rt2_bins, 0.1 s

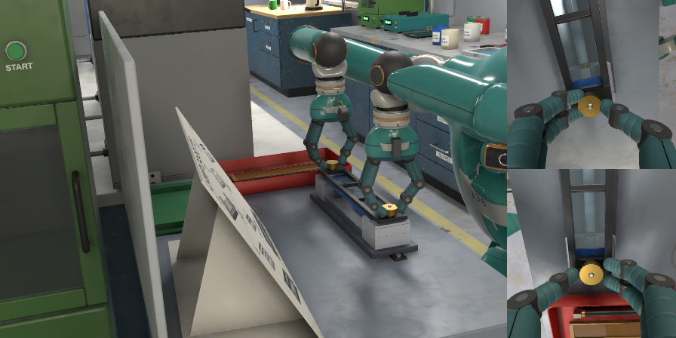R 338 -275 911, 1 1 -100, 95 -31 0, 28, tips 0 -23 145, 12 22 146, -12 22 147. L 426 -17 906, 0 0 -100, -84 55 0, 16, tips 0 17 145, 12 -16 146, -12 -16 146. Base. Camera 1183 711 1334, -52 -79 -32, -83 56 -6

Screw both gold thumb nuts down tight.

0 128 129 128 128 128 128 218 128 128 128 128 128 128 128 128 128 128 128 128 128 128 128 251 128 128 128 128 128 128 128 128 128 128 128 128
